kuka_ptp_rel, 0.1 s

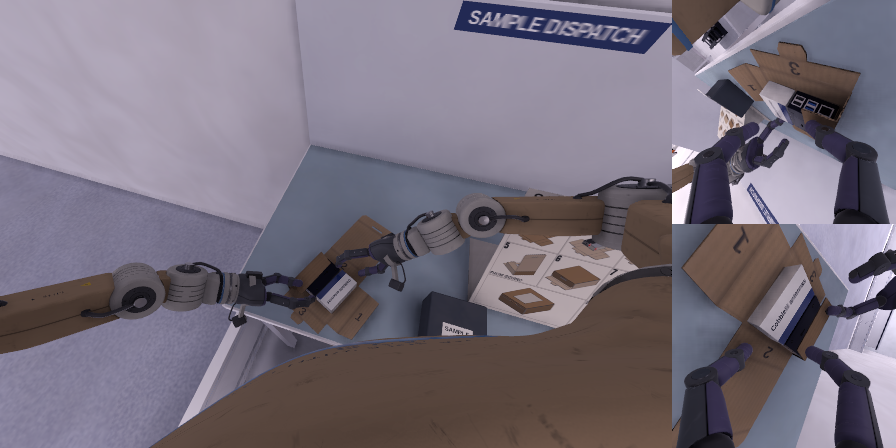R joints 36 52 -77 111 -28 -15 46, 312 -134 54, 22 65 -73, 24 69 68, 62, tips 0 -46 147, 0 33 147. L joints 58 28 -109 90 -13 13 -6, 289 -9 65, -11 -84 -53, 80 24 -54, 53, tips 0 33 145, 0 -37 147. Torso joints 637. Base. Head -18 57. Camera 82 -22 643, 51 -17 -84, -31 -95 0

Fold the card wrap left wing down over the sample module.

R: PTP_REL {A1 -1.48, A2 2.98, A3 -0.19, A4 4.09, A5 0.47, A6 -2.35, A7 0.48}
R: GRIP(55.7)
R: SET_thumb({thumb_x 0.0, thumb_y 7.5, thumb_z -0.9})
L: GRIP(61.4)
L: SET_thumb({thumb_x 0.0, thumb_y 1.6, thumb_z 0.2})
